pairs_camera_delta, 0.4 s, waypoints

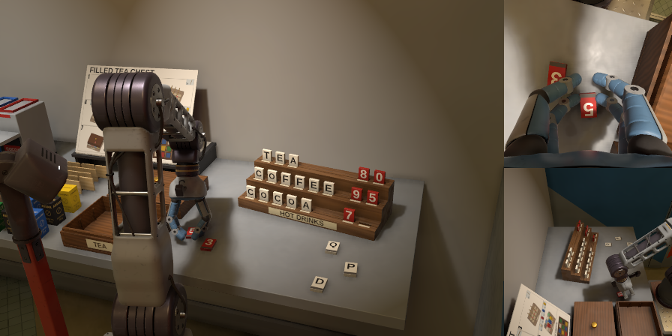R -161 168 1289, 2 100 10, -99 1 11, 15, tips 18 -16 146, 18 15 146, -18 19 147, -18 -20 147. Base. Camera 1510, -6 -90 -44

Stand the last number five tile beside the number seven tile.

position x=-2 y=+0 z=+0 rotation rx=+0.8 ry=+13.1 rz=+6.3 grip=+1 index index_x=+0 index_y=+0 index_z=+0 middle middle_x=+0 middle_y=-4 middle_z=-1 ring ring_x=+0 ring_y=+4 ring_z=-1 | base forward=+0 left=+0 turn_left=+0.0
